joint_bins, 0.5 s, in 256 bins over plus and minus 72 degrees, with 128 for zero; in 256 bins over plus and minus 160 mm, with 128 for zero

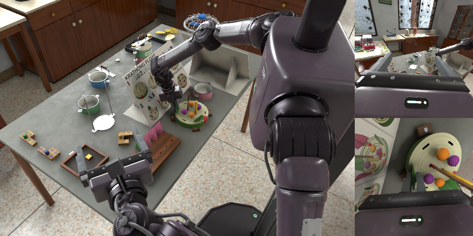R joints 64 35 -116 37 -64 17 2, 442 -432 64, -29 -3 -96, -95 -12 29, 10. L joints -11 47 42 124 -62 28 -116, 457 258 590, 57 -82 -7, -82 -58 0, 110. Torso joints 888. Base. Camera 246 594 1041, 13 -69 -71, -98 -19 0

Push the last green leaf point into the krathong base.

129 129 128 130 127 127 128 59 128 128 128 128 128 128 128 255 128 128 128 128
